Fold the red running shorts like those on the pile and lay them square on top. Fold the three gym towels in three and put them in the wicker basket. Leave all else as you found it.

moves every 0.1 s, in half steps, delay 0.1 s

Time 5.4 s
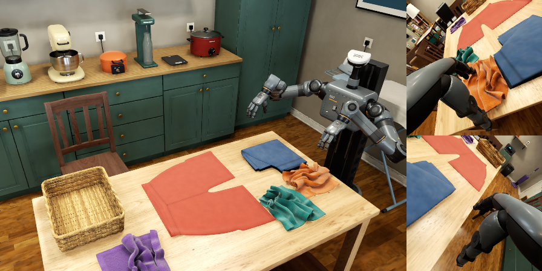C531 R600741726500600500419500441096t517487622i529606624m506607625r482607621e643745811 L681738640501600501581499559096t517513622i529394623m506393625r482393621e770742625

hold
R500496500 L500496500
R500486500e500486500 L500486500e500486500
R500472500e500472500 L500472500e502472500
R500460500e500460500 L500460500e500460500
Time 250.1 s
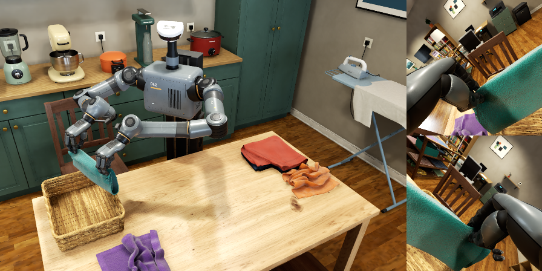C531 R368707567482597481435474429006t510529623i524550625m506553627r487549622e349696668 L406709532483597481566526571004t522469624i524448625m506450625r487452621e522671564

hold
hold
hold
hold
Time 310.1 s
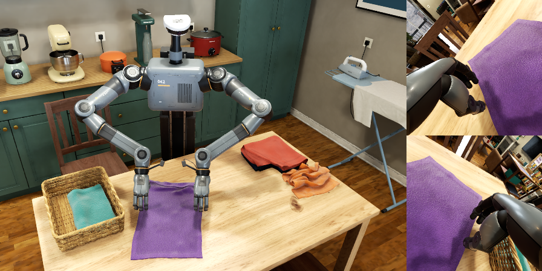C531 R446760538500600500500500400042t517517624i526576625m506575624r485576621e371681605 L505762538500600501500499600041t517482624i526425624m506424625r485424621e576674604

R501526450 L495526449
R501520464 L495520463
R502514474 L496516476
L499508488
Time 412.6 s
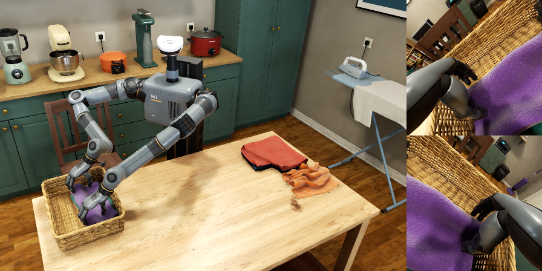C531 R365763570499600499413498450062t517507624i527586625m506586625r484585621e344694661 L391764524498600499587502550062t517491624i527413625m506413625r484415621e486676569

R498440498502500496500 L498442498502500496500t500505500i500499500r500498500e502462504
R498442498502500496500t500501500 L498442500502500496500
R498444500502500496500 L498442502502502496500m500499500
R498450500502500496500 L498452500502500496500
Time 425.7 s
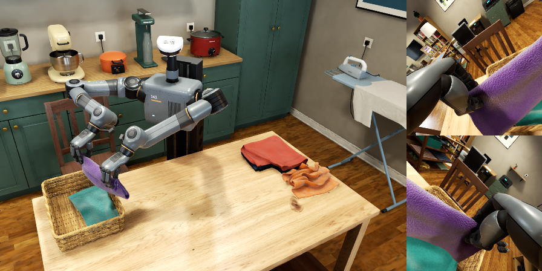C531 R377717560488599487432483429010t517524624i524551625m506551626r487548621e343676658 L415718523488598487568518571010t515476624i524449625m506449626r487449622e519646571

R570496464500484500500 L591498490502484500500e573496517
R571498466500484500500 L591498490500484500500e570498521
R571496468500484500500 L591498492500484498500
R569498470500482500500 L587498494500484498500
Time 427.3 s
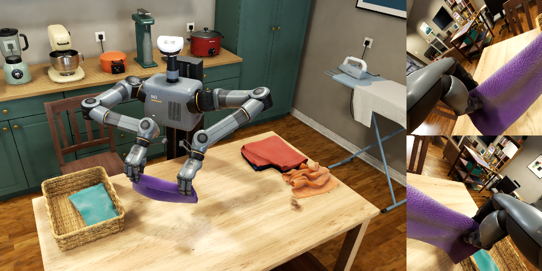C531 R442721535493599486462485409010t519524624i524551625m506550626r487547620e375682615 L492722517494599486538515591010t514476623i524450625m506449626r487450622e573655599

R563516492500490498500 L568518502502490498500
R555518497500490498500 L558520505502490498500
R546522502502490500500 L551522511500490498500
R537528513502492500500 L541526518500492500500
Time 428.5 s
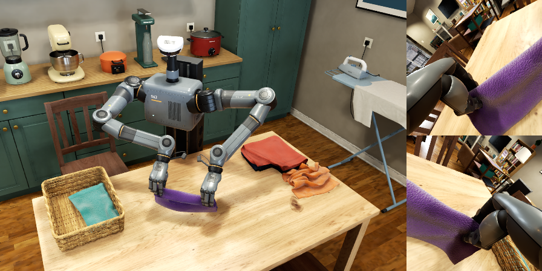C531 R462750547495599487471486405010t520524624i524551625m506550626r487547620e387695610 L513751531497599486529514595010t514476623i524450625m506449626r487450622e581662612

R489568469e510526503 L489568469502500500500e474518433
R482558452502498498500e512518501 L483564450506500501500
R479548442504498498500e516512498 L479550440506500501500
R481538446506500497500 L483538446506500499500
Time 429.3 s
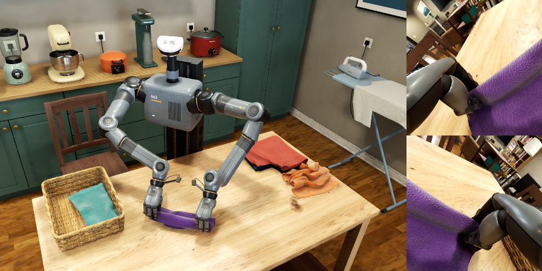C531 R458772532497600493470492405010t520524624i524551625m506550625r487546620e393703611 L508773516498600493529507595010t514476623i524450625m506449626r487451622e569669588

hold
R500498500500498500500
R498498502 L500498500
hold
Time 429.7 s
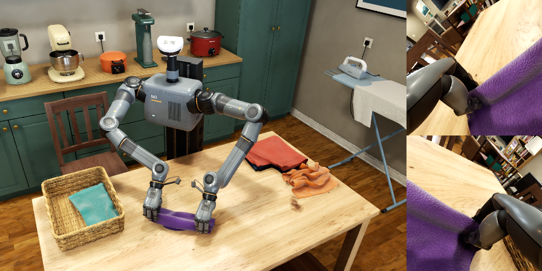C531 R457772531498600493471493405010t520524624i524551625m506550625r487546620e394704611 L508774515498600493529507595010t514476623i524450625m506449626r487451622e568670587

hold
R498500496t501540485i498478489r500498499 L500500498t507462487i498520490m500513493r500505497
R499498494t500529491i499492496m500500497r499508502 L498498496t505473493i499508497m500502497r500495500
R499496494t498504499i501515502m500517501r498526503 L499498494t503497500i502483502m500485500r498476502
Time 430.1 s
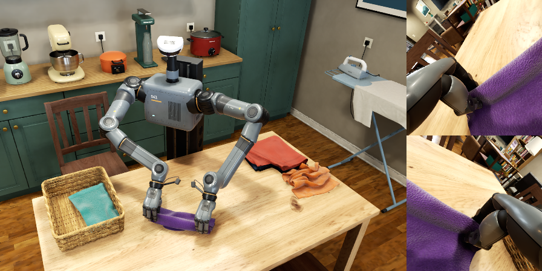C531 R457772530498600493471493405010t520524624i524551625m506550625r487547620e394704611 L508774515498600493529507595010t514477624i524450625m506449626r487450621e568670587

R497496494t497485500i503531500m500532500r497538501 L499498494t503515500i503466501m500470500r497468500
R497498494502500498500t497479499i503530498m500527499r497529499 L499498494t503520500i503468499m500470498r498474499
R499498494t498479499i502522497m500517498r499514498 L497498494t502519499i502478497m500478497r499488498
R498498496t499492499i501509498m500509498r499505499 L496498496502502500500t500507499i501492498m500491498r499493499
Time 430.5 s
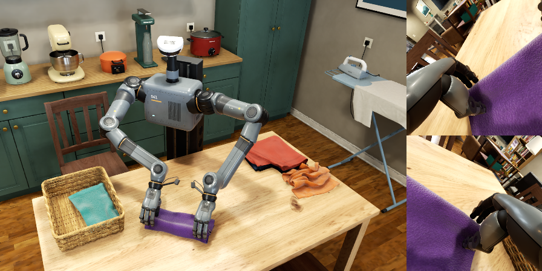C531 R456772529498600494471494405054t517511624i527582625m506581625r484583622e394703610 L508773513498600493529507596056t517490624i527418626m506418626r484418622e567670586

R498498496t500499500i500502500m500504500 L496498496t500500499i500498499
R499498494 L499496494t499498500m500501500
R499498494 L499496494i500501500
R499498494t500501500i500499500 L499498494
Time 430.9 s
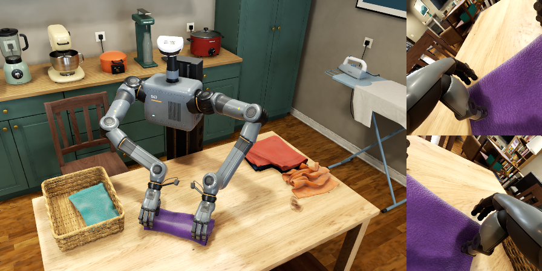C531 R456772528498600494471494405063t517506624i527587625m506586625r484586621e395703610 L507773512498600494530506595063t517493623i527413624m506413624r484414621e566669585

R499498494 L497498494
R499498494 L497496494
R496498496 L499498494
R496498496502500500500 L499498494
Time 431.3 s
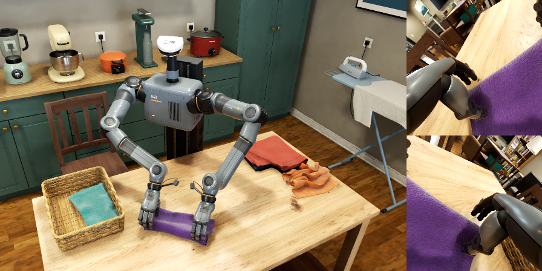C531 R456771526498600494471494405063t517507624i527586625m506586625r484586621e395703610 L507772510498600494530506595063t517493623i527414624m506414624r484414621e565669585

R499498494 L498498496502500498500
R499496494 L498498496
R497496494 L497498494
hold
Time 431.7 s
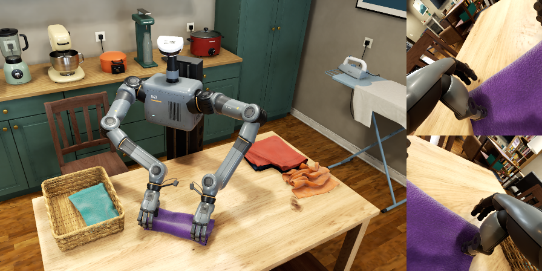C531 R455771525498600495471495404063t517507624i527586625m506586625r484586621e396703610 L506772509499600495530505595063t517493623i527414624m506414624r484414621e564669584

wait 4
R500500502
hold
hold
hold
R502478504e494484495 L502478504
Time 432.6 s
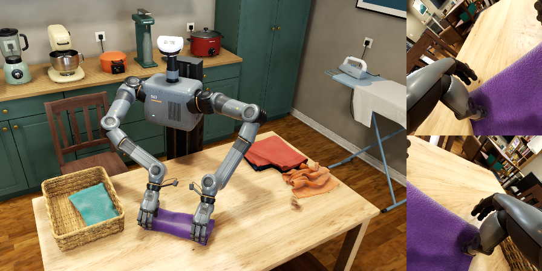C531 R455771525498600495471495405063t517507624i527586625m506586625r484586621e396703610 L506772509499600495530505595063t517493623i527414624m506414624r484414621e564669583

R501458506502500498500e486472495 L503456506502500500500
R501446508504500498500 L501444508e514476521
R503446508 L501446508504500498500e520484526
R503446506502500500500 L501448508e520486526
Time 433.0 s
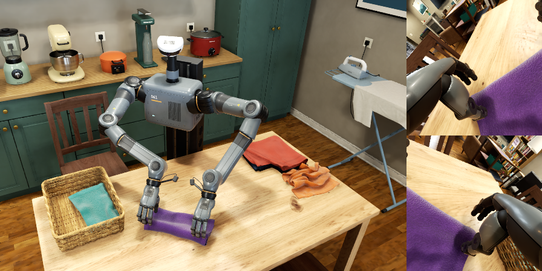C531 R456764526499600497471496404062t517507624i527586625m506586625r484586621e394698609 L507765510498600496530504595062t516493623i527414624m506414624r484414621e566664587

R503452506504500498500 L501452506504500498500e518488524
R502470504 L502470504e509492513
R500490502
hold
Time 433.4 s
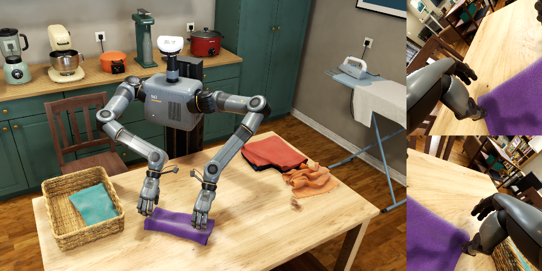C531 R456754527500600498471498404062t517507624i527586625m506586625r484586621e392694608 L507755511499600499530502595062t516493623i527414624m506414624r484414621e570662591

hold
hold
hold
L498498502
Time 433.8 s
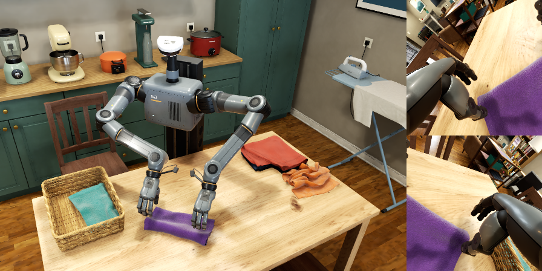C531 R456754527500600499471498404062t517507624i527586625m506586625r484586621e392694608 L507755511499600499530501596062t516493623i527414624m506414624r484414621e570662591

hold
hold
hold
R502486498t500505500i499495500m500495500r500495500 L500484498t500494500i499506500m500505500r500505500
R502468496 L502468496
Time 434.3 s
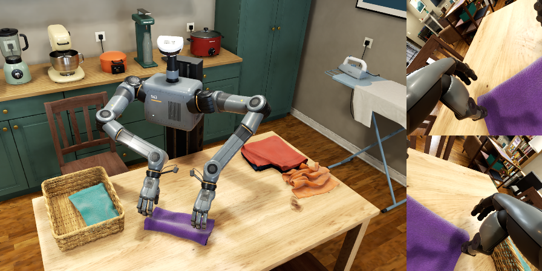C531 R456754527500600499471498404062t517507624i527586625m506586625r484586621e392694608 L507755511499600499530501596062t516493623i527414624m506414624r484414621e570662591

R503448494t500505500i500495500m500495500r500495500 L503450494i499505500m500505500r500505500
R501436492t500504500i500496500m500496500r500496500 L501438494t501500500i500501500m500500501r500504500
R497428492502502500500t500504500m500498499 L497428494502500498500t501492500i500505500m500502500
R493430493502502498500t501514499i499492500m500495499 L492430495t500499500i500502500m500502500
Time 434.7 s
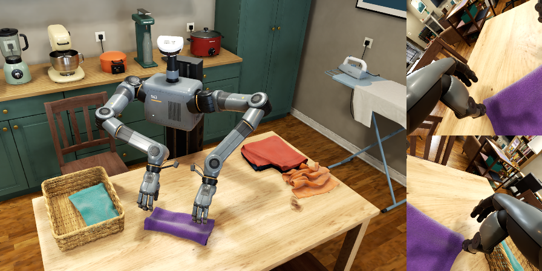C531 R457744526500600498471498404051t517513624i527580625m506580625r484580621e392690608 L507746510499600499530502596052t517488623i527420625m506419625r484419621e571659594

R486448497502504498500t500501500i500499500m500499500 L486448497502504500500t500492500i500504500m500503500
R480470500502508500500i500501500 L480472498502508500500t500501500i500499500
R471484509500510500500e479488506 L468484501500510498500t500501500
R458490518500512500500e465490513 L453488506500512498500
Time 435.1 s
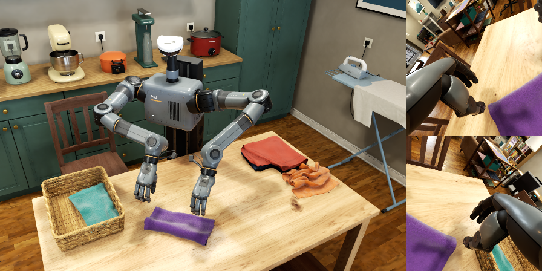C531 R454733525500600500468500405043t517517623i526577625m506578625r485579621e391685607 L504735509500600500532500595043t517482624i526423625m506421625r485421621e571657595

R443492527500512500500e452496520 L439488512500514500500
R432492536502514500500e443500527 L426490517500512500500
R426492543502514500500e439496530 L416492520500512500500
R419492547500512500500e432496540 L409492524500512500500e461488466
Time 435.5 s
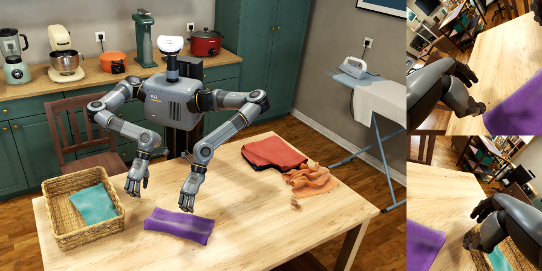C531 R443731531500600500459500409046t517515624i526578625m506578625r485579621e381684611 L492732511500600500541500591046t517485623i526422625m506421625r485421621e567656591

R415494548500512500500e429498548 L403494525500514500500e455486464
R411494552502512500500e431498554 L399494525500514500500e449488461
R411496552502514500500e434496558 L397494525500512502500e445490461
R413498552502514500500e440494561 L399496525500512502500e439494460
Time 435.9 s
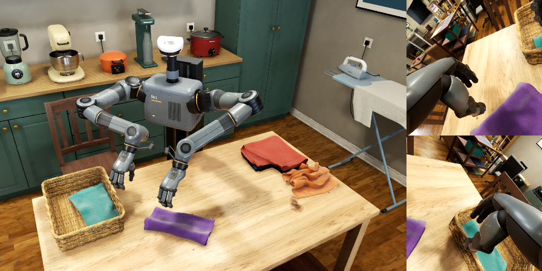C531 R425729541500600500451500413046t517515624i526578625m506578625r485579621e366683622 L472731516501600500550499587047t517485623i526422625m506421625r485421621e557653583

R417498549502512500500e446494563 L402498521500514500500e437496462
R421498545502512500500e452494562 L406498519500514500500e437496466
R430500542500514500500e463492555 L412500516500514500500e438498472
R434500536500516500500 L416500514498514502500e440500476
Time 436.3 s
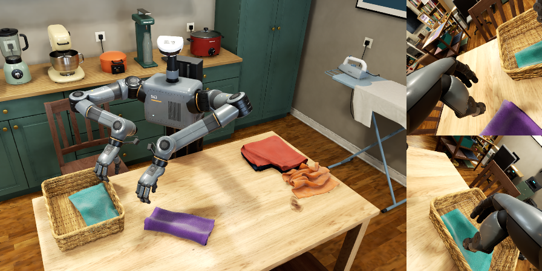C531 R409729550500600500444500417046t517515624i526578625m506578625r485579621e354682635 L453730521501600501557499582047t517485623i526422625m506421625r485421621e544652575

R439504534502518500500 L421502511498516502500
R441506533502518500500 L421504509500518502500
R443510533500518502500 L419510509500520500500
R443512531500520502500 L419514509500518500500
